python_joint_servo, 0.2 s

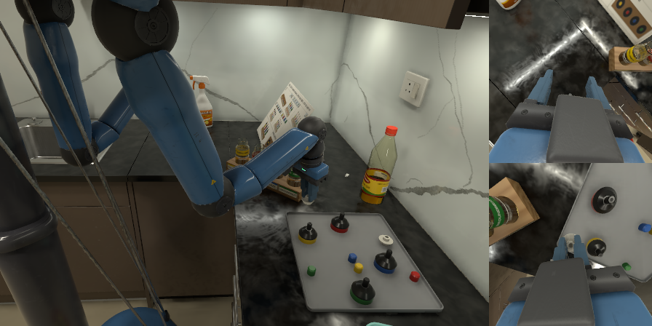R joints 6 14 98 0 -101 1, 549 -267 100, 18 -2 -98, -13 -99 0, 16. L joints 20 -6 130 12 -88 -16, 481 308 186, 61 0 -79, 0 -100 0, 66. Torso joints 776. Base. Camera -138 -650 616, 63 61 -48, 71 -70 5
right.servo_j([0.107, 0.243, 1.706, -0.001, -1.767, 0.024])
right.gripper.move(0.016)
left.servo_j([0.342, -0.112, 2.274, 0.211, -1.535, -0.283])
left.gripper.move(0.066)
torso.move(0.776)
base.move(0.000, 0.000, 0.000)

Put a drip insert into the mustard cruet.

right.servo_j([0.015, 0.295, 1.734, -0.018, -1.854, 0.095])
right.gripper.move(0.014)
left.servo_j([0.342, -0.111, 2.274, 0.212, -1.535, -0.283])
